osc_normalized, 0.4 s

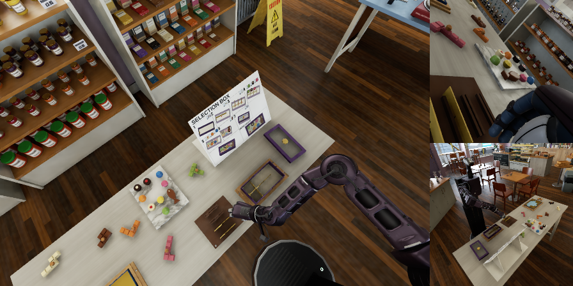R 515 10 85, 14 8 -99, 87 46 16, 15, tips 13 25 105, 20 53 105, 5 53 105, -8 34 55, -18 33 50. Base. Camera 472 106 1008, 34 -27 -90, -72 -69 -6

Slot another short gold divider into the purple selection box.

[0.076, 0.260, -0.042, 0.007, -0.012, -0.440, 0.62, 0.000, 0.000, 0.000, 0.000, 0.000, 0.000, 0.000, 0.000, 0.000, 0.000, 0.000, 0.000, 0.000, 0.000, 0.000, 0.000, 0.000, 0.000]
